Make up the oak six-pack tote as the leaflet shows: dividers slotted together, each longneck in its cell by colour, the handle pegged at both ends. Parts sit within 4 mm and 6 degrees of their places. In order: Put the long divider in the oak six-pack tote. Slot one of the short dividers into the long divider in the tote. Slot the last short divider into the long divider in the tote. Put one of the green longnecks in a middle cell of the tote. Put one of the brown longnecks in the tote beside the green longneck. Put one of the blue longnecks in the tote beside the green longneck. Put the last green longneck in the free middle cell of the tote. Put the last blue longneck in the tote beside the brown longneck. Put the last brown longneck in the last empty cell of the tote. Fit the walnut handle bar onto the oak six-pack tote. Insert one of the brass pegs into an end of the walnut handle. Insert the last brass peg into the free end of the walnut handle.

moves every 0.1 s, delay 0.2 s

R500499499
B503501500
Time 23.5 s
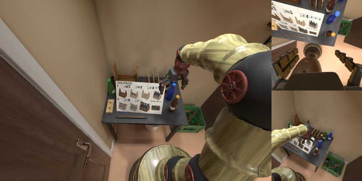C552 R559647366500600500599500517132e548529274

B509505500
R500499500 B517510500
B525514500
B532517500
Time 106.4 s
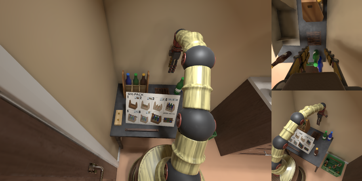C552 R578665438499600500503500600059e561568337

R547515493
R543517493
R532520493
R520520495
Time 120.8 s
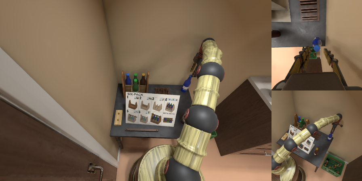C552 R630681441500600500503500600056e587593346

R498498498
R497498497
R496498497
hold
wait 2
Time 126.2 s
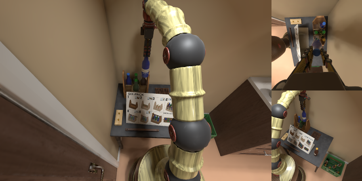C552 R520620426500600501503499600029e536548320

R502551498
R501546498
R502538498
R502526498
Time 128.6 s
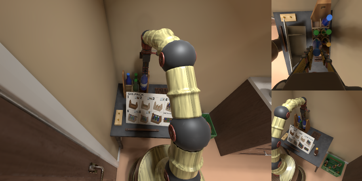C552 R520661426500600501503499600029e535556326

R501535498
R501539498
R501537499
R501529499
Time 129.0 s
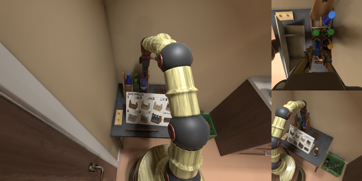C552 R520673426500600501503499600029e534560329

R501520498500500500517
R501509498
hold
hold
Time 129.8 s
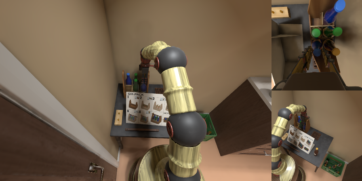C552 R520688426500600501503499600044e534566334

hold
hold
R501486499
R502472499
R502457499
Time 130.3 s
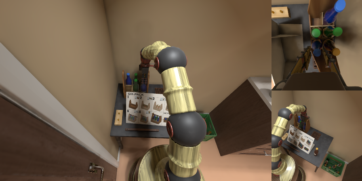C552 R520688426500600501503499600046e534566334

R503451496
R508448493
R517454487499500500505
R527468478
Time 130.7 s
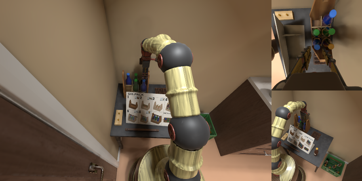C552 R521670425500600501503499600046e535559329

R536481471499500500508
R542492467
R544499466500500500510
R544504465
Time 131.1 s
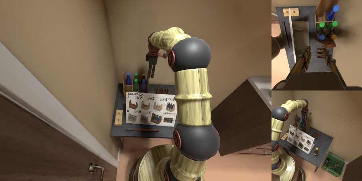C552 R533658415500600501503499600048e540550318

R543505465
R543504465
R543504465
R543504465
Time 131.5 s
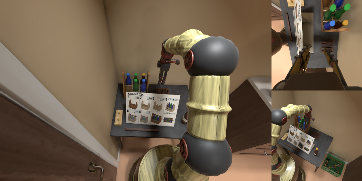C552 R551660401499600501503499600056e547543307

R544505465
R544505465
R543504466499501499500
R543504465
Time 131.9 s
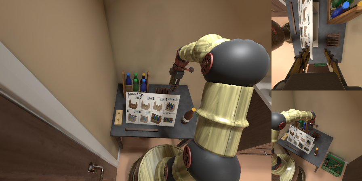C552 R570663386499600501503499600056e553539298

R543505465499500499500
R542508466
R541511467
R540515467
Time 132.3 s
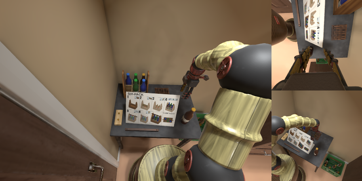C552 R588665372499600501504499600056e558537290

R538518469
R530521475
R520521482
R510518491
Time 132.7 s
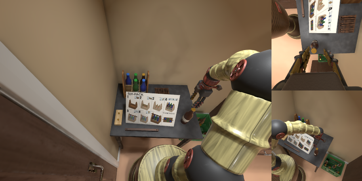C552 R605673358499600501504499600056e563538287

R503513497
R500508499
R499504499
hold
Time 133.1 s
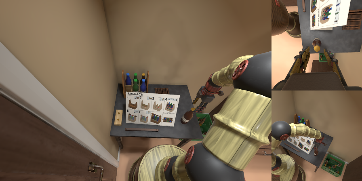C552 R609681355499600500503500600056e567541290

hold
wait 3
R498498499
R497498499
hold
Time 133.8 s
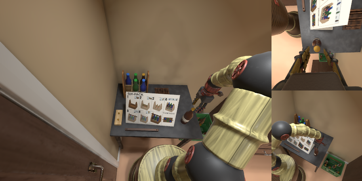C552 R609682355500600500504500600056e568541290

hold
hold
R500505499
R501512499
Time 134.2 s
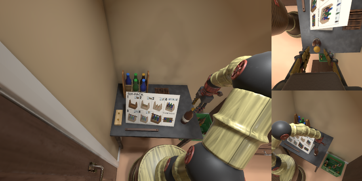C552 R609682355500600500504500600056e568541290

R501516499
R501515500500500500479
R499513499
R499509499
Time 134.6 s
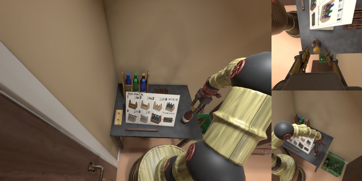C552 R609687355500600500504500600056e569543293

hold
R499500498
hold
R499498499500500500460
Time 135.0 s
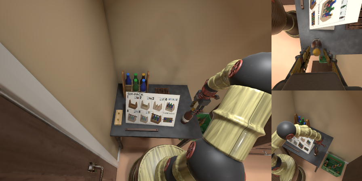C552 R609691355500600500503500600049e571545295

R499498499500500500463
hold
hold
hold
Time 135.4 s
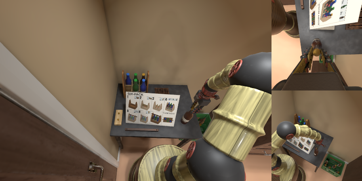C552 R609691355500600500504500600029e571545295

hold
hold
hold
R499486499
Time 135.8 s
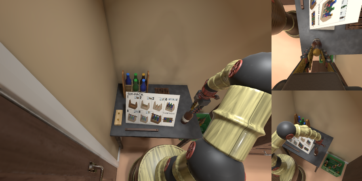C552 R609691355500600500504500600029e571545295

R499473499
R500457500
R499446499e484485476
R497441501e482485475
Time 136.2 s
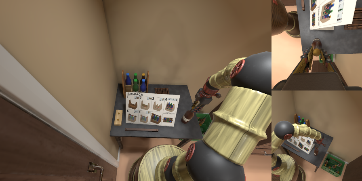C552 R609685355499600499503501600029e569543292

R493443502e483486477
R487445504e484486479
R481447505e482488481
R474449507e482490481
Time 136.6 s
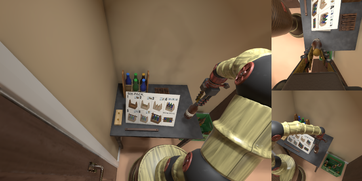C552 R607661356500600499504501600029e562536282

R469452507
R465456508
R462459509
R461461510
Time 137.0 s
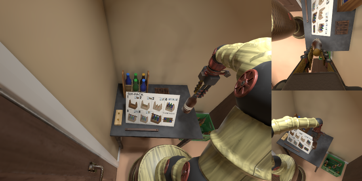C552 R596641359500600499504501600029e554532274

R460461511
R458464513
R456468516
R455473519
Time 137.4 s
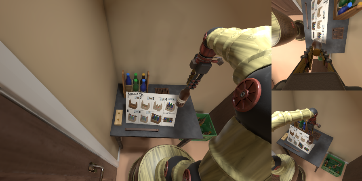C552 R579626364500600499504501600029e549529268

R454479522
R454485526
R454491528
R455495530
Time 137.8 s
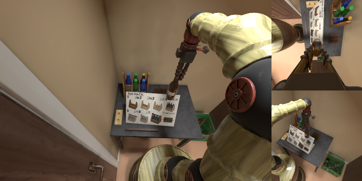C552 R560617373500600499504501600029e547528270

R455498530
R456499531501500500500
R456500531
R455500531
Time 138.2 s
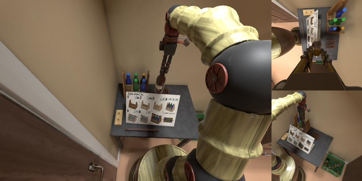C552 R541616386500600499504501600029e545530281

R455500530
R456499530
R457500531
R457500531
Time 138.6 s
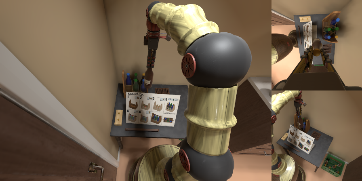C552 R522617399501600499504501600029e539535294

R457501531
R457501531
R458503530
R461510528
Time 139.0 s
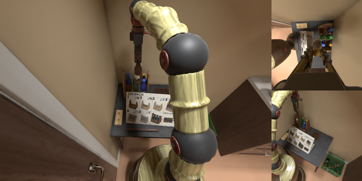C552 R503618413501600499504501600029e531542309

R466519525
R475531518
R485541510
R495547503
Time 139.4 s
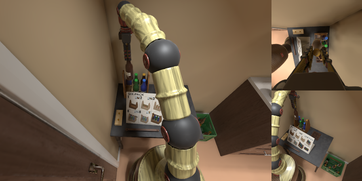C552 R487625425501600499504501600029e522554323

R500548499
R502544498
R502537499
R502525499
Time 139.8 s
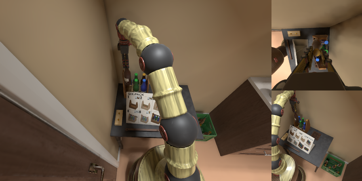C552 R484647427500600500504500600029e520559327

R502514498
R502504498
R502499498
R502498499
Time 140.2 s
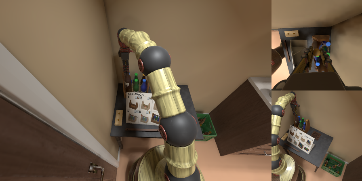C552 R484658427500600500504500600029e519563329

hold
hold
hold
hold
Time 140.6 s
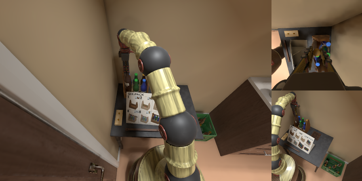C552 R484659427500600500504500600029e519563330

hold
R502496498
R504496498
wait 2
R501496498
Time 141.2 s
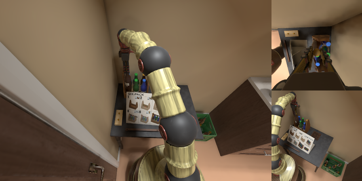C552 R485659427500600500504500600029e519563330

hold
R501498499
R501502499
R501507499500500501500
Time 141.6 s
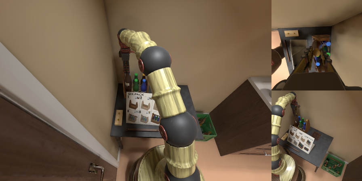C552 R485658427500600500504500600029e519563329

R501508499
R501510499
R501515499
R501522498
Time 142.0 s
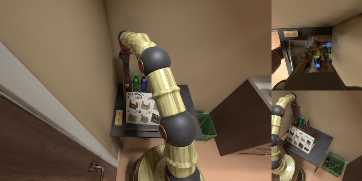C552 R485662427499600500504500600029e519564330

R501529499
R502533499
R502534499
R502528499
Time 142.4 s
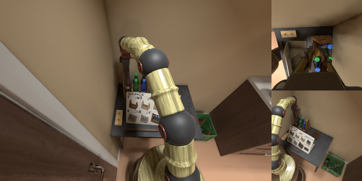C552 R484673427499600500504500600029e518567333

R501521498
R501514498500500500517
hold
R502499498
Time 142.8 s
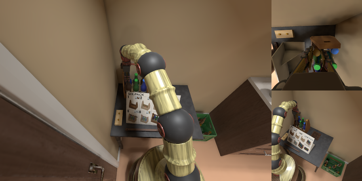C552 R485687427499600500504500600029e517573335

hold
hold
hold
hold
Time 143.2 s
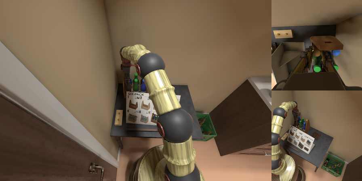C552 R484688427499600500504500600035e517574336

R501498499
hold
hold
R501486499500500501500
R502474498500500502497
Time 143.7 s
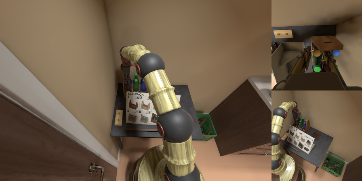C552 R484688427499600500504500600046e517574337

R505467495500500503500
R509469488500500503485
R516472478
R524475468500500502485
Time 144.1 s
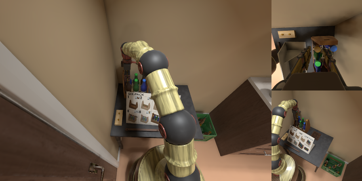C552 R486679426496600500504500600046e519569334

R528480460
R530484455499500502500
R529487453
R529488454
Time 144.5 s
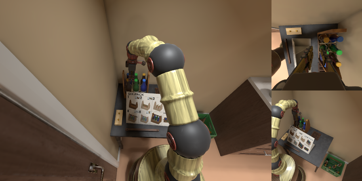C552 R495669412493600501504499600030e525556322

R529492453499500500500
R529497453499500501500
R530504454
R530511456499500501500
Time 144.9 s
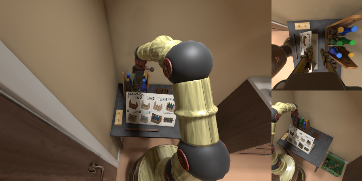C552 R507666392492600501504499600030e533544305

R530520459499500502500
R528527462499500502500
R527533465499500502500
R525536468
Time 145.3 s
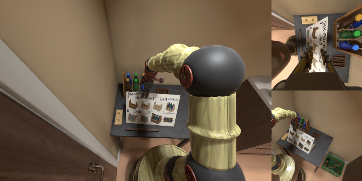C552 R519673374489599501504500600030e539539293

R524537469500500502500
R524537469500500502500
R525537469500500502500
R525537469500500502500
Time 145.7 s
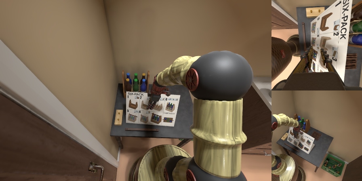C552 R529689361485599501504500600030e543541291

R524537470500500502500
R524537469500500502500
R524537469
R523537470501500501500
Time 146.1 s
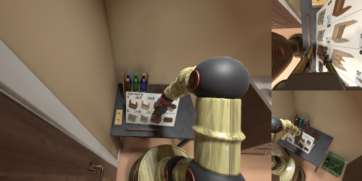C552 R539706348482598500504501600030e548547295

R518535476501500501500
R512532483500500501500
R507524492
R502515497500500500500
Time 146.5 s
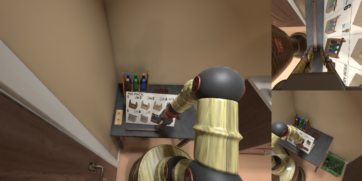C552 R548723337479598501504500600030e554557298

R500507499
R500503498
hold
R500499499
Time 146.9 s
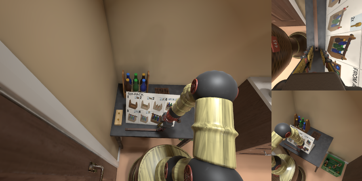C552 R549729335478598500504500600030e556563301

hold
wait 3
R499499500
R499500500
hold
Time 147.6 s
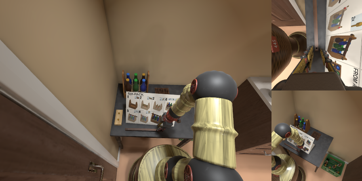C552 R549729336479598501504500600030e556563301

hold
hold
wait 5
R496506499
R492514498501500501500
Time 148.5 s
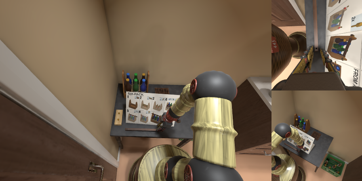C552 R549730336479598501504500600030e556564301

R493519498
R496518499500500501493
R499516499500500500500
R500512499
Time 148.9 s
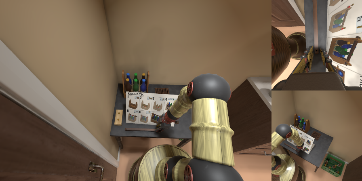C552 R546735336478597501504500600030e555569303

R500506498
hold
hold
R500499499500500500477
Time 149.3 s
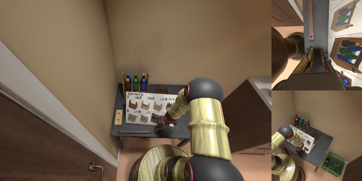C552 R546741335478597501503500600022e555574305

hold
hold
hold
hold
